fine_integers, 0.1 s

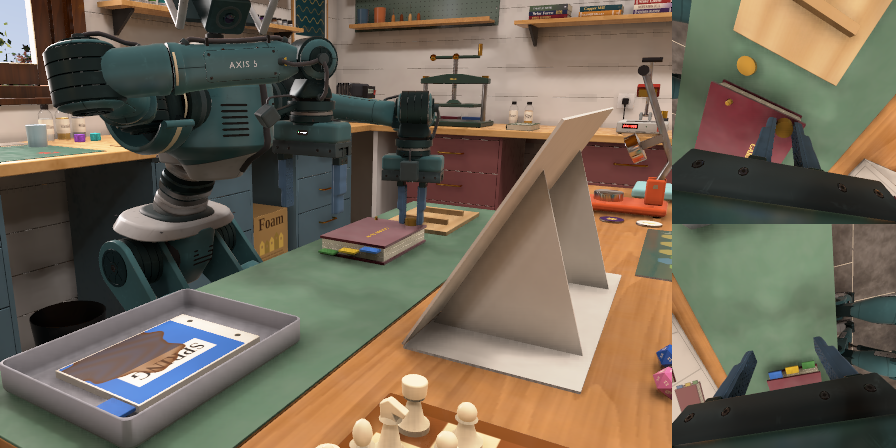R 417 -232 122, 0 1 -100, -100 1 0, 80. L 465 50 48, 1 0 -100, 98 21 1, 23. Base. Camera 871 -941 291, -49 84 -23, 86 50 1
41708,-23153,12168,-22073,22319,117,8010,46528,5009,4812,19750,24343,48,2283,0,0,0

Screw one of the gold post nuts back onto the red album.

41732,-23156,12165,-22074,22321,120,8010,46474,4904,4615,25212,18790,124,1693,5,3,0
